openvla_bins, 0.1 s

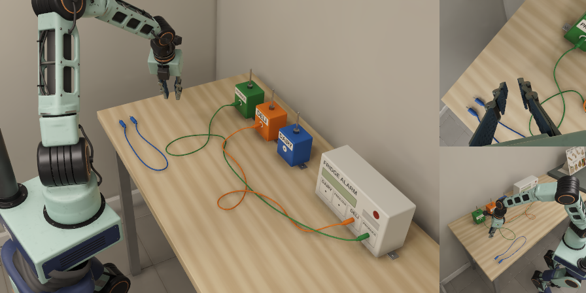R -156 -175 1722, 4 53 85, 99 9 -10, 27. Base. Camera 1052, 2 -78 -62

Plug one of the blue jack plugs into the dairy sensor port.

118 129 127 128 118 119 50 128 128 128
